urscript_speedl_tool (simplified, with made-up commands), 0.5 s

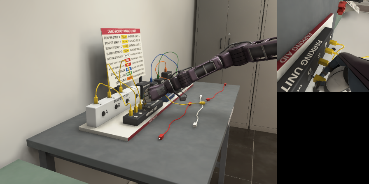R 32 321 1032, -62 52 59, -67 6 -74, 1, tips 13 30 104, 13 50 105, 6 37 53, -8 37 47, -18 35 43. Base. Camera 396, 0 26 97, 100 1 0

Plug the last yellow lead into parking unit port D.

speedl(in_tool([0.013, -0.006, 0.009, 0.00, 0.00, 0.00]), a=5)
rq_move(255)
set_thumb([0.004, 0.030, -0.023])
set_index([0.008, -0.030, -0.026])
set_middle([0.000, 0.000, 0.000])
set_ring([0.000, 0.000, 0.000])
set_little([0.000, 0.000, 0.000])
set_base([0.000, 0.000, 0.000])
